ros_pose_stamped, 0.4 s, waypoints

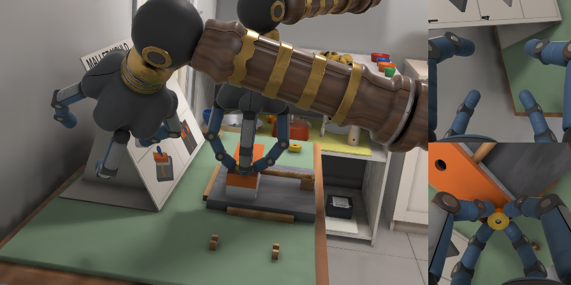R 587 54 95, -1 1 -100, -31 95 1, 27, tips 0 -24 176, 21 0 175, 0 23 176, -26 0 176. L 731 285 191, 59 -47 -65, -76 -60 -25, 99, tips 0 59 179, 59 0 179, 0 -59 179, -59 0 179. Camera 249 993 470, 38 -87 -32, -90 -42 8
right_pose: {position: {x: 0.5867, y: 0.0542, z: 0.0946}, orientation: {x: 0.158, y: -0.987, z: -0.004, w: 0.004}}
right_gripper: {position: 0.0271}
right_thumb: {thumb_x: 0.0000, thumb_y: -0.0237, thumb_z: 0.1758}
right_index: {index_x: 0.0214, index_y: -0.0005, index_z: 0.1749}
right_middle: {middle_x: -0.0003, middle_y: 0.0229, middle_z: 0.1756}
right_ring: {ring_x: -0.0257, ring_y: -0.0003, ring_z: 0.1757}
left_pose: {position: {x: 0.7313, y: 0.2854, z: 0.1909}, orientation: {x: 0.794, y: -0.442, z: 0.411, w: 0.070}}
left_gripper: {position: 0.0985}
left_thumb: {thumb_x: 0.0000, thumb_y: 0.0590, thumb_z: 0.1790}
left_index: {index_x: 0.0588, index_y: 0.0004, index_z: 0.1789}
left_middle: {middle_x: 0.0000, middle_y: -0.0591, middle_z: 0.1787}
left_ring: {ring_x: -0.0589, ring_y: 0.0004, ring_z: 0.1786}

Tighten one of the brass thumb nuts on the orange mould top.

right_pose: {position: {x: 0.5842, y: 0.0537, z: 0.0963}, orientation: {x: 0.117, y: -0.993, z: -0.003, w: 0.004}}
right_gripper: {position: 0.0161}
right_thumb: {thumb_x: 0.0000, thumb_y: -0.0173, thumb_z: 0.1731}
right_index: {index_x: 0.0118, index_y: -0.0001, index_z: 0.1704}
right_middle: {middle_x: -0.0003, middle_y: 0.0125, middle_z: 0.1706}
right_ring: {ring_x: -0.0143, ring_y: -0.0004, ring_z: 0.1710}
left_pose: {position: {x: 0.7296, y: 0.2845, z: 0.1911}, orientation: {x: 0.794, y: -0.442, z: 0.412, w: 0.070}}
left_gripper: {position: 0.0987}
left_thumb: {thumb_x: 0.0000, thumb_y: 0.0589, thumb_z: 0.1790}
left_index: {index_x: 0.0590, index_y: 0.0003, index_z: 0.1789}
left_middle: {middle_x: 0.0005, middle_y: -0.0596, middle_z: 0.1786}
left_ring: {ring_x: -0.0592, ring_y: 0.0002, ring_z: 0.1785}
